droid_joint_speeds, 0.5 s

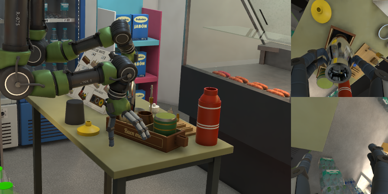R joints -17 -11 110 13 -107 59, 396 -149 116, 32 -27 -91, 71 -57 41, 126, tips 0 -75 146, 12 74 147, -12 74 147. L joints -10 -9 121 -36 -93 -121, 425 228 204, 0 0 -100, 54 84 0, 62, tips 0 40 145, 12 -40 147, -12 -40 147. Torso joints 768. Base. Camera 250 -1534 666, 14 95 -28, 99 -13 5

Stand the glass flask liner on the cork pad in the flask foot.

[0.00, 0.00, 0.00, 0.00, 0.00, 0.00, 0.00, 0.000, 0.000, 0.000, 0.000, 0.000, 0.000, 0.000, 0.000, 0.000, 0.01, -0.01, -0.09, 0.01, 0.07, 0.04, 0.62, 0.000, 0.000, 0.000, 0.000, 0.000, 0.000, 0.000, 0.000, 0.000, 0.000, 0.000, 0.000, 0.000]
